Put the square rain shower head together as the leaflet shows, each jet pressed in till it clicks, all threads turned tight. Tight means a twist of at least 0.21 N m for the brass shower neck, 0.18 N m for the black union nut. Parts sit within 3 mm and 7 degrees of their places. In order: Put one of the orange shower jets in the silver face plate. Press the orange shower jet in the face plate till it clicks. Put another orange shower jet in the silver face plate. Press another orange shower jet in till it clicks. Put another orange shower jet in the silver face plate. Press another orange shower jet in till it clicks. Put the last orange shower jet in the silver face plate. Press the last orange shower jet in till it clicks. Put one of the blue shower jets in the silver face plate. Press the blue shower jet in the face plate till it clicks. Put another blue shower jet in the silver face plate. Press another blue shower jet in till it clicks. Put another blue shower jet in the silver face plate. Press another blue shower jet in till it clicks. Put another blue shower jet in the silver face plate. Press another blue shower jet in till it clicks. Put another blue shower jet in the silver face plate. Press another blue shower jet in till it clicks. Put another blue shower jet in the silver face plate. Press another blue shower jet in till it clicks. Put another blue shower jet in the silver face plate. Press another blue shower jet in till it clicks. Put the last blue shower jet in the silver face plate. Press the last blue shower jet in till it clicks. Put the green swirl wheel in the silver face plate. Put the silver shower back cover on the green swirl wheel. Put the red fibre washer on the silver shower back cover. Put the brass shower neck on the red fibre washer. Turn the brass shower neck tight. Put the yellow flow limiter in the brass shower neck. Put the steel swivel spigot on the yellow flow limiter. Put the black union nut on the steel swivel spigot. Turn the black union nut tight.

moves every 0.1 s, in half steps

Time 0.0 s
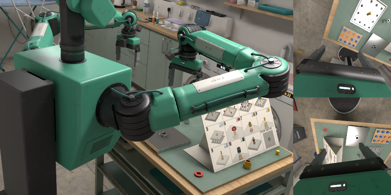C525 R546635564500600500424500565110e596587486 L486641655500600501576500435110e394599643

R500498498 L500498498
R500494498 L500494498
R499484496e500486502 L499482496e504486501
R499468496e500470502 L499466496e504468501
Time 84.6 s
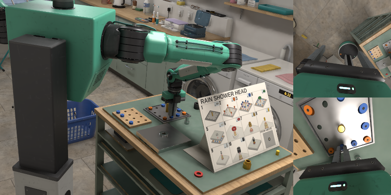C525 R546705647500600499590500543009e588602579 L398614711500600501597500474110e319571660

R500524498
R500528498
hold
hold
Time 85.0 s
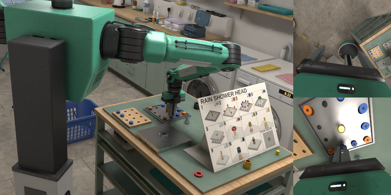C525 R546706647501600499590499543009e587603579 L397614710500600501597500474110e320571660

R500502498
R495478495
R474456485
R450444470502498500500
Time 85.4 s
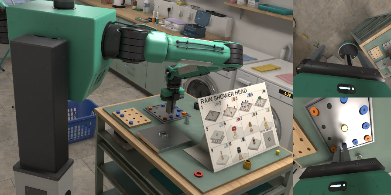C525 R543700646500600499590500543009e588601578 L398614712500600500597500474110e319571660

R422462454e499488506
R404484448500498500522e493500522
R398498449e487510534
R398500449
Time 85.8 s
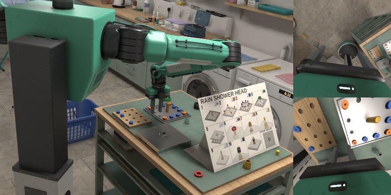C525 R523697636501600500590499544031e587601581 L397614711500600501597500474110e319571660

R398498447
R399498445500498500500
R402502446
R411508452
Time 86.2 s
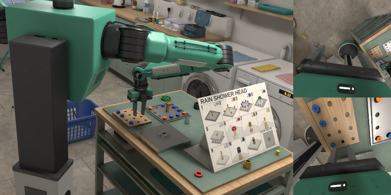C525 R502697625501600500589499545031e582607590 L398614711500600501597500474110e319571660

R440522469
R470532484e483524522
R492524494e490512510
Re498502502
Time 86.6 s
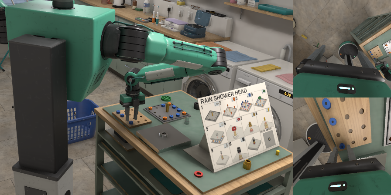C525 R496702622501600499589499545031e578612595 L397614711500600501597500474110e319571660

R502498498500498502500
R500498498
hold
R500502498
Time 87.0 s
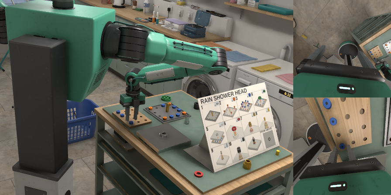C525 R496702622500600500589500546031e578612595 L397614711500600501597500474110e319571660

R500514498
R499526496
R499522496
R500510498
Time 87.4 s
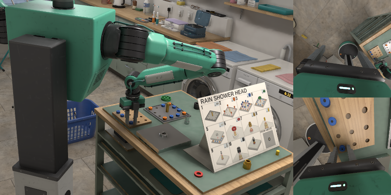C525 R496706622500600499589500546031e577615595 L398614711500600501597500474110e319571660

hold
hold
R500498498500500500469
hold
hold
